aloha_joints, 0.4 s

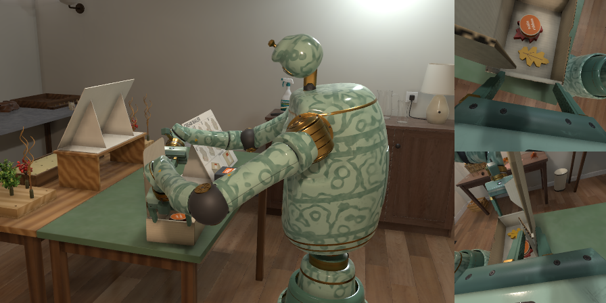R joints 63 30 -48 77 132 -82 -40, 571 -64 168, -3 88 -47, 100 2 -2, 22. L joints 70 46 -71 104 109 -81 -15, 485 132 85, 1 -46 -89, -100 0 -1, 99. Torso joints 269. Base. Camera 75 1368 646, 18 -95 -25, -98 -19 2
[1.216, 0.801, -1.238, 1.815, 1.896, -1.422, -0.268, 0.90, 1.103, 0.519, -0.842, 1.341, 2.303, -1.439, -0.703, 0.20, 0.269, 0.000, 0.000, 0.000]

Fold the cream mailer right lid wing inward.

[1.207, 0.789, -1.248, 1.805, 1.875, -1.420, -0.271, 0.90, 1.106, 0.516, -0.841, 1.332, 2.307, -1.444, -0.707, 0.06, 0.268, 0.000, 0.000, 0.000]
